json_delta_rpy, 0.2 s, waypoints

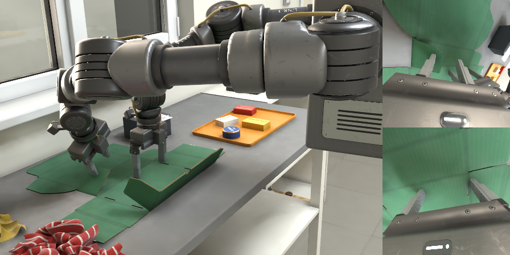R 617 -54 15, 6 -1 -100, -7 -100 0, 109. L 691 72 64, 17 -50 -85, -6 -87 49, 50. Base. Camera -43 932 547, 44 -83 -34, -89 -46 -4

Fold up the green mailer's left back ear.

{"right": {"position": {"x": -2.0, "y": 0.1, "z": -17.1}, "rotation": {"roll": -0.2, "pitch": 0.3, "yaw": 0.3}, "grip": 1.00}, "left": {"position": {"x": 1.8, "y": -11.4, "z": -22.5}, "rotation": {"roll": -0.4, "pitch": -0.2, "yaw": 0.1}}}
